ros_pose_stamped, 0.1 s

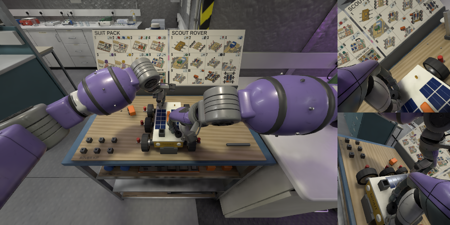R 426 -35 958, 0 -2 -100, 79 61 -1, 30, tips 14 24 124, 23 69 125, 6 68 124, -10 43 56. L 595 37 957, -1 1 -100, -98 17 1, 18, tips 16 -30 124, 23 -62 125, 6 -63 124, -10 -40 63. Base. Head 0 45. Camera 165 0 1324, 71 0 -70, 0 -100 0
right_pose: {position: {x: 0.4258, y: -0.0354, z: 0.9579}, orientation: {x: 0.439, y: 0.898, z: -0.008, w: 0.003}}
right_gripper: {position: 0.0295}
right_thumb: {thumb_x: 0.0140, thumb_y: 0.0243, thumb_z: 0.1242}
right_index: {index_x: 0.0232, index_y: 0.0693, index_z: 0.1252}
right_middle: {middle_x: 0.0058, middle_y: 0.0684, middle_z: 0.1244}
right_ring: {ring_x: -0.0100, ring_y: 0.0427, ring_z: 0.0557}
left_pose: {position: {x: 0.5946, y: 0.0372, z: 0.9573}, orientation: {x: 0.643, y: -0.766, z: -0.006, w: 0.001}}
left_gripper: {position: 0.0178}
left_thumb: {thumb_x: 0.0161, thumb_y: -0.0297, thumb_z: 0.1240}
left_index: {index_x: 0.0234, index_y: -0.0617, index_z: 0.1250}
left_middle: {middle_x: 0.0061, middle_y: -0.0631, middle_z: 0.1245}
left_ring: {ring_x: -0.0098, ring_y: -0.0403, ring_z: 0.0634}
base: {forward: 0.0000, left: 0.0000, turn_left: 0.000}
head: {pan: 0.001, tilt: 0.779}

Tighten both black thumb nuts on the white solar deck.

right_pose: {position: {x: 0.4269, y: -0.0350, z: 0.9580}, orientation: {x: 0.256, y: 0.967, z: -0.006, w: 0.000}}
right_gripper: {position: 0.0301}
right_thumb: {thumb_x: 0.0141, thumb_y: 0.0241, thumb_z: 0.1242}
right_index: {index_x: 0.0232, index_y: 0.0688, index_z: 0.1252}
right_middle: {middle_x: 0.0058, middle_y: 0.0694, middle_z: 0.1254}
right_ring: {ring_x: -0.0100, ring_y: 0.0417, ring_z: 0.0601}
left_pose: {position: {x: 0.5959, y: 0.0382, z: 0.9581}, orientation: {x: 0.507, y: -0.862, z: -0.004, w: 0.003}}
left_gripper: {position: 0.0028}
left_thumb: {thumb_x: 0.0158, thumb_y: -0.0406, thumb_z: 0.1209}
left_index: {index_x: 0.0226, index_y: -0.0572, index_z: 0.1238}
left_middle: {middle_x: 0.0061, middle_y: -0.0585, middle_z: 0.1231}
left_ring: {ring_x: -0.0099, ring_y: -0.0402, ring_z: 0.0605}
base: {forward: 0.0002, left: -0.0002, turn_left: 0.000}
